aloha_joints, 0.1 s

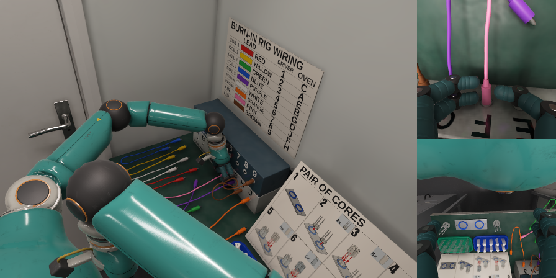R joints 155 56 -55 124 147 -98 26, 197 -63 326, 0 0 -100, 0 100 0, 126, tips 0 -75 146, 12 74 147, -12 74 147. L joints 110 69 -82 77 101 -71 -62, 644 272 36, 15 -14 -98, 8 99 -13, 18, tips 0 18 129, 12 -17 130, -12 -17 131. Torso joints 368. Base. Camera 169 -317 840, 43 63 -64, 85 -52 6
[1.919, 1.205, -1.437, 1.342, 1.755, -1.246, -1.089, 0.14, 0.000, 0.018, 0.129, 0.012, -0.017, 0.130, -0.012, -0.017, 0.131, 2.713, 0.978, -0.952, 2.165, 2.558, -1.711, 0.448, 1.00, 0.000, -0.075, 0.146, 0.012, 0.074, 0.147, -0.012, 0.074, 0.147, 0.368, 0.000, 0.000, 0.000]

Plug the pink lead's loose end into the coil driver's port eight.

[1.940, 1.239, -1.420, 1.388, 1.758, -1.277, -1.102, 0.14, 0.000, 0.018, 0.129, 0.012, -0.017, 0.130, -0.012, -0.017, 0.131, 2.714, 0.978, -0.952, 2.166, 2.558, -1.711, 0.448, 1.00, 0.000, -0.075, 0.146, 0.012, 0.074, 0.147, -0.012, 0.074, 0.147, 0.368, 0.000, 0.000, 0.000]
